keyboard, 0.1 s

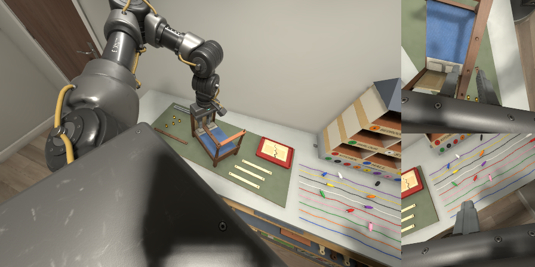R 538 437 -1, 37 82 44, 76 1 -65, 0. L 16 488 422, 0 100 0, -86 0 -52, 32. Base. Head 46 53. Camera 1532, 0 80 60, 100 0 0

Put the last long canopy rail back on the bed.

L> a11 r7 w6 q1
